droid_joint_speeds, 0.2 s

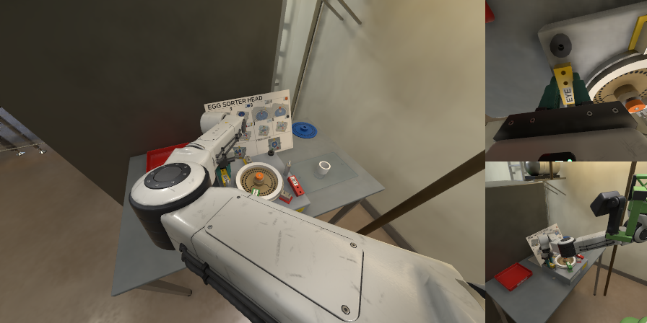R joints -34 78 104 81 93 83 -36, 885 11 913, -20 4 -98, -20 -98 0, 27. Torso joints 524. Base. Camera 509 154 1443, 57 -35 -75, -52 -85 0

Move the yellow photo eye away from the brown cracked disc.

[0.00, -0.01, 0.01, -0.01, 0.01, -0.02, 0.01, 0.55, 0.000, 0.000, 0.000, 0.00]
